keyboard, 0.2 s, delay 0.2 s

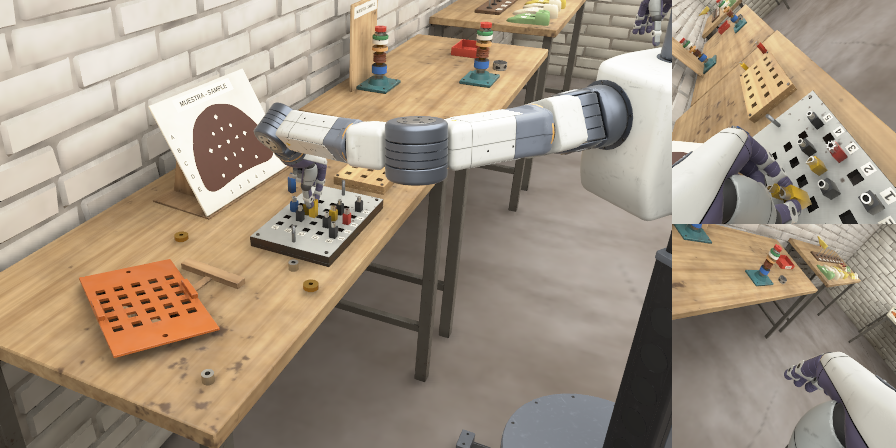R 772 398 1665, 0 100 0, 2 0 100, 96, tips 15 -12 123, 21 106 124, 4 106 125, -13 107 122, -28 104 102. L -46 646 1250, 0 100 0, -43 0 -90, 2, tips 15 -35 124, 16 -60 125, 7 -45 63, -10 -42 56, -22 -42 51. Base. Camera 726, 0 49 87, 100 0 0

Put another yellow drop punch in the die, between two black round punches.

L> f3 x2
